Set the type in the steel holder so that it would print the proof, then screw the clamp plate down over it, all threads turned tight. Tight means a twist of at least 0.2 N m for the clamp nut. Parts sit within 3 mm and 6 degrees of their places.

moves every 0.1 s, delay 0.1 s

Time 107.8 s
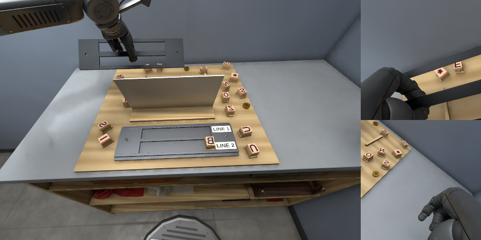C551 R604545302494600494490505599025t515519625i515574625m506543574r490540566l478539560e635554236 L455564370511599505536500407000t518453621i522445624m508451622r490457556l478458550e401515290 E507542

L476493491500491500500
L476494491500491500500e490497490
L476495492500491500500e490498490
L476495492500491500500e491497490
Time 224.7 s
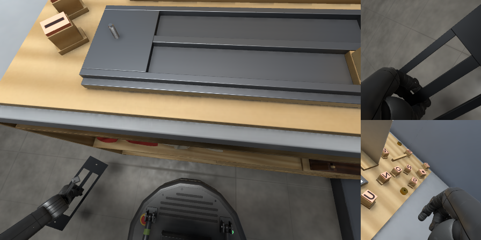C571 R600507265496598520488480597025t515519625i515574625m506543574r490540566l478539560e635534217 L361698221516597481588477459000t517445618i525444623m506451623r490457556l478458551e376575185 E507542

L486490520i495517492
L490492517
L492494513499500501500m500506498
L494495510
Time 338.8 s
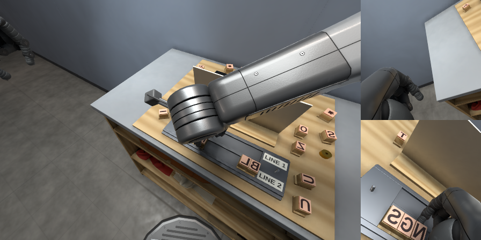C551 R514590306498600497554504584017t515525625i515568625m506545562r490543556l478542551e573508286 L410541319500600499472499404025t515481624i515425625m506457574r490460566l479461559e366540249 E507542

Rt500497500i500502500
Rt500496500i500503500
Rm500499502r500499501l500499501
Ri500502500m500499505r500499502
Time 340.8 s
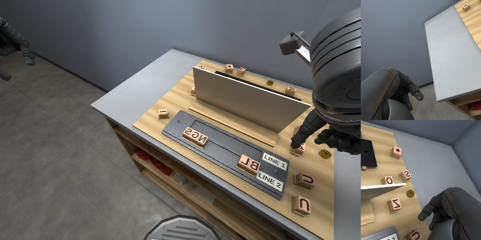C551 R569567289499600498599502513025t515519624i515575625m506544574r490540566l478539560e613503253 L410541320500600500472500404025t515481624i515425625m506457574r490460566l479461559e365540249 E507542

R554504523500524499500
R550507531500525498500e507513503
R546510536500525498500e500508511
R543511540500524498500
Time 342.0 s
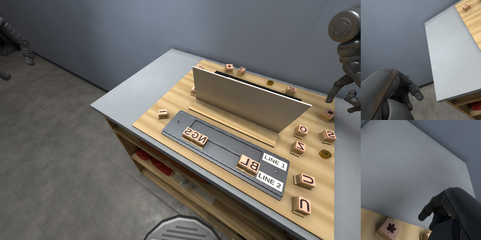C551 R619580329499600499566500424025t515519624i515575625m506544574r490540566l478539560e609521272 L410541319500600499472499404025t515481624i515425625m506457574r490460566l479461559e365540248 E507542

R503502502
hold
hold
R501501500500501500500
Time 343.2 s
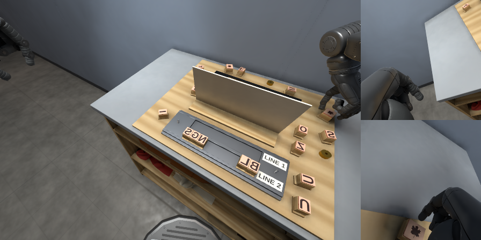C551 R623592332500600500557500418024t515520624i515574625m506544574r490540566l478539560e608529277 L410541319500600499472499404025t515481624i515425625m506457574r490460566l479461559e365540248 E507542

Rt500504500i500496500m499500500r499500500l501500500
Rt500504500i500496500m500500501r500500501
R500499499t500499500i500499500r500500501l500500501
Rt500504499i500495499m500500499r500501499l500500499
Rt501509498i501491498m500500497r500500497l500500497
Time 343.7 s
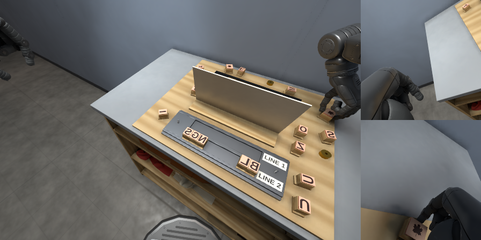C551 R623593332500600500557500418016t515525624i515568625m506544574r490540566l479539559e608529277 L410541319500600499472499404025t515481624i515425625m506457574r490460566l479461559e365540248 E507542

Rt501510498i501491498
Rt501511497i501490497m500500497r500500497l501500497
Rm500500497r500500497
R501498499i501490498m500500497r500500497l501501497
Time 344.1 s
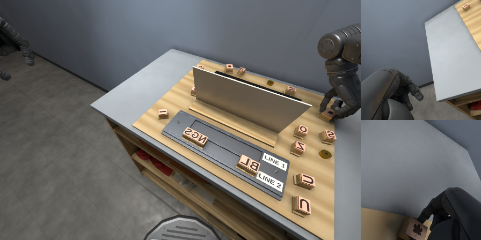C551 R623593332500600500557500418014t515527624i515567625m506544569r490540562l479539556e608529277 L410541319500600499472499404025t515481624i515425625m506457574r490460566l479461559e365540248 E507542

R501495499m500500497r500500497
R500487499
R499479498t500510498i501489497m500500497r500501497l500500498
R496472494500497500500e500482491
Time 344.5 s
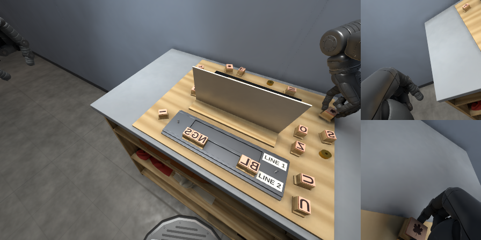C551 R623590332500600500557500418014t515527624i515567625m506544567r490540559l479540554e608528277 L410541319500600499472499404025t515481624i515425625m506457574r490460566l479461559e365540248 E507542

R492467488500492501500i502489497m500500497l500501498
R482466478499486501500
R474467469498481501500m500501498r499501499l500501499
R468470465498479501500e514477466
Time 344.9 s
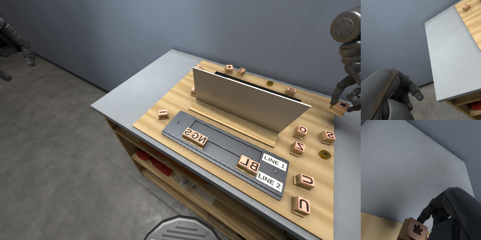C551 R618577326499600499568500427014t515527624i516567625m506544563r490541557l479541551e611520271 L410541320500600499472499404025t515481624i515425625m506457574r490460566l479461559e365541248 E507542

R466473464499478502500e509477469
R463476464499478502500t501511498r500502499l500501500e506478470
R461478464498478502500e503480473
R459481465498478502500e500482478
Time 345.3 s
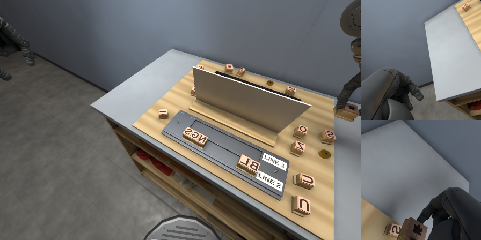C551 R603566312498600498588500452014t515527624i516567625m506545562r490542556l478542551e616511257 L410541320500600499472499404025t515481624i515425625m506457574r490460566l479461559e365541249 E507542

R457484466498478503500
R454488469498479503500
R452491472498479503500
R449494477498478503500
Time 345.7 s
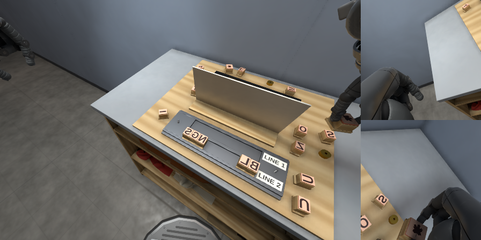C551 R585560298497600495598502481014t515527624i516567625m506545562r490543556l478542551e615504250 L410541320500600499472499404025t515481624i515425625m506457574r490460566l479461559e365540249 E507542

R447498481499478503500e481482507
R445502487499478503500e475482513
R445505493499478504500e471485519
R444509501498478504500e468488525
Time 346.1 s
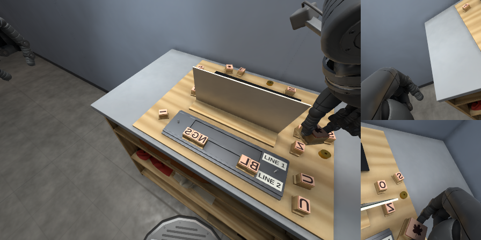C551 R561560291496600493599505516014t515527624i516567625m506545562r490543556l478542551e605496254 L410541320500600499472499404025t515481624i515425625m506457574r490460566l479461559e365540249 E507542

R445511509499478504500
R447514516499478504500
R450515521499479505500
R453516527499479505500
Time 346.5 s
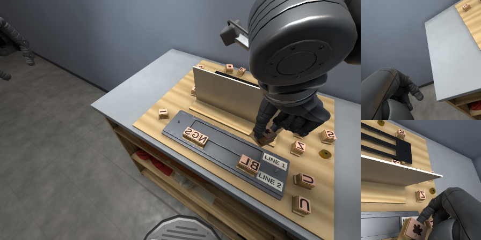C551 R542565295495599490590509542014t515527624i516567625m506545562r490543556l478542551e594494263 L410541320500600500472500404025t515481624i515425625m506457574r490460566l479461559e366540249 E507542

R455517532500478505500
R458518536500478505500e474513528
R461518538501478505500
R466518539501479505500
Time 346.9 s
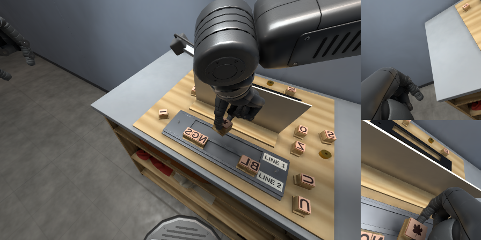C551 R524572308493599487573514567014t515527624i516567625m506545562r490543556l478542551e583498275 L410541320500600500472500404025t515481624i515425625m506457574r490460566l479461559e366540249 E507542

R471519536501481504500
R480519527501486503500t502511497
R489518516501491503500
R496511506
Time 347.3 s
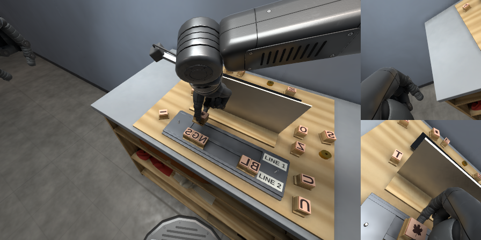C551 R513580320492599486555516582014t515527624i516567625m506545562r490543556l478542551e577506284 L411541320500600499472499404025t515481624i515425625m506457574r490460566l479461559e366540248 E507542

hold
R500500499
hold
hold
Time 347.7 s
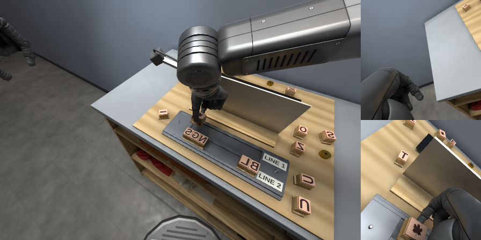C551 R512582321491599486553516583014t516527624i516567625m506545562r490543556l478542551e577508285 L411541320500600500472500404025t515481624i515425625m506457574r490460566l479461559e366540249 E507542

hold
R502505499
R504511498
R503514498
R502513499
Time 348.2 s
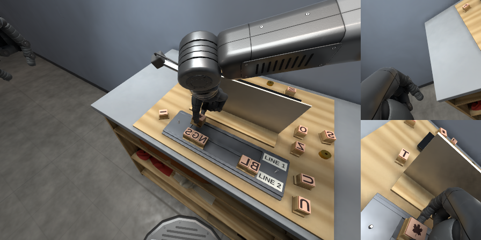C551 R513584321491599486553517583014t516527624i516567625m506545562r490543556l478542551e577509286 L411541320500600499472499404025t515481624i515425625m506457574r490460566l479461559e366540249 E507542

R500511499e496503503
R500507500e495501502
R499503500
R500501501
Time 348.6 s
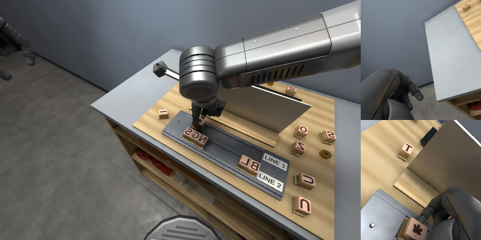C551 R513589321491599486553517583014t516527624i516567625m506545562r490543556l478542551e576511287 L410541320500600499472499404025t515481624i515425625m506457574r490460566l479461559e366540248 E507542

R500500502
R501499503
R501499502
R502499501
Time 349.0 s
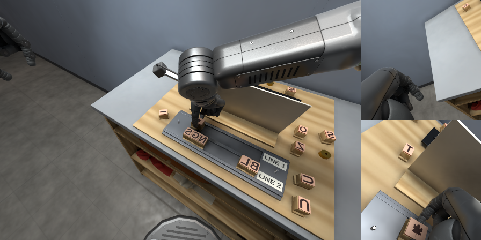C551 R513590322491599486553517583014t515526624i516567625m506545562r490543556l478542551e576511288 L411541320500600499472499404025t515481624i515425625m506457574r490460566l479461559e366540249 E507542

R501500500502500498500
R500501498505500497500
R499501497506500497500
R499501497505500497500t501509498i501493498
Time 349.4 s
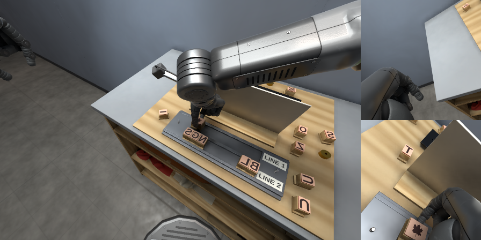C551 R513590322493599489553513583015t516526624i516566625m506545562r490543556l478542551e574511288 L410541320500600499472499404025t515481624i515425625m506457574r490460566l479461559e366540249 E507542

R498501496505500497500t500503500i500498500
R498500495505500497500t500499500i500501500
R499500497t500498500i500501500
R501499499t500498500i500501500
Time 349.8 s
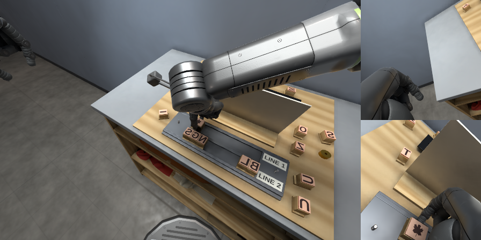C551 R512591321498600496554504584016t515526624i515568625m506545562r490543556l478542551e571509288 L410541320500600499472499404025t515481624i515425625m506457574r490460566l479461559e366540249 E507542

Rt500497500i500501500
R502499499t500497500i500503500
Rt500497500m500499502r500499502l500499501
Rm500499506r500498504l501498503
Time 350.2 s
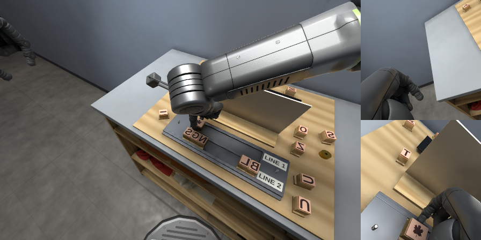C551 R512591321498600497554504584020t515523624i515570625m506545562r490543556l478542551e571509287 L411541320500600499472499404025t515481624i515425625m506457574r490460566l479461559e366540249 E507542

Ri500502500r500497505l501498506
R501494499m500500506r500499506
R501485499m500500505
R502474495500496500500t500498500i500502500m500500504r500500503l500500502
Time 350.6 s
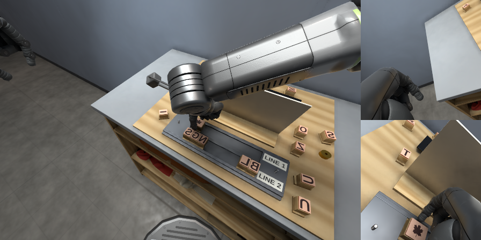C551 R512590321498600497554504584022t515521624i515573625m506544569r490540562l479540556e571509287 L411541320500600499472499404025t515481624i515425625m506457574r490460566l479461559e366540249 E507542

R504465486501489500500m500500503r500500502l500500502e517481482
R509458480501482500500r500500502e528479475
R513453479501479500500e538482471
R518451483500478500500m500500501e544489469
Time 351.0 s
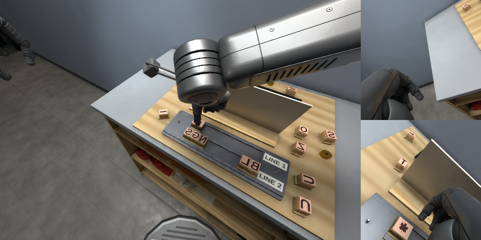C551 R515575316499600498538503592025t515519624i515575625m506544573r490540565l479540559e583500277 L411541319500600499472499404025t515481624i515425625m506457574r490460566l479461559e366540248 E507542

R522450490500477500500e546495468
R527453499500478501500l500499501
R532456508501478501500
R538466517501478500500
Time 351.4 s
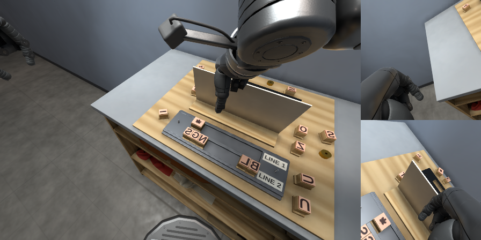C551 R522557313499600498511502599025t515519624i515575625m506543574r490541566l479539559e597500268 L410541320500600500472500404025t515481624i515425625m506457574r490460566l479461559e366540249 E507542

R542475523501478500500
R544488527500479500500
R546498529500480499500e527528490
R546509528501480499500e523528491
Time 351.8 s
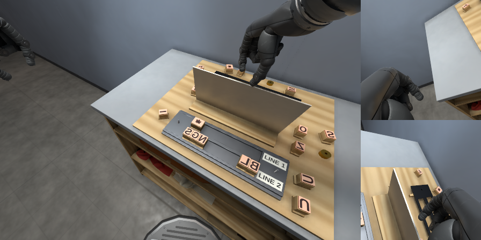C551 R538546322499600498481501598025t515519624i515575625m506543574r490540566l478539560e613511261 L410541320500600500472500404025t515481624i515425625m506457574r490460566l479461559e365540249 E507542

R545518524501480500500
R544527520501480500500
R542531517501481500500
R539535512501481500500
